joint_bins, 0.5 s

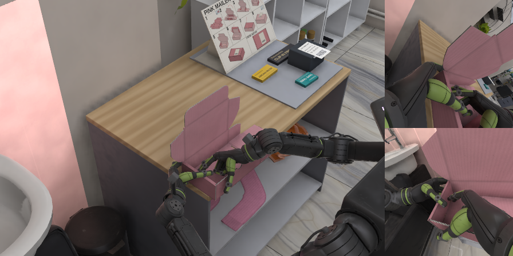R joints 52 10 -54 96 37 -63 81, 510 143 37, -9 75 -66, 100 5 -8, 96, tips 15 -8 123, 25 100 126, 6 106 125, -10 40 66, -22 39 60. L joints 35 35 -21 82 104 -51 29, 580 146 57, -7 -98 -16, -99 6 10, 96, tips 28 16 121, 24 -104 125, 6 -106 125, -10 -40 66, -22 -39 60. Torso joints 250. Base. Camera -187 911 1175, 54 -53 -66, -71 -71 -1

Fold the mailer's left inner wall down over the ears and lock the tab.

129 131 129 129 132 127 126 243 128 128 128 127 129 128 128 128 128 128 128 128 128 128 128 128 128 129 127 129 127 127 242 128 128 128 128 127 128 128 128 128 129 128 128 128 128 128 128 128 128 128
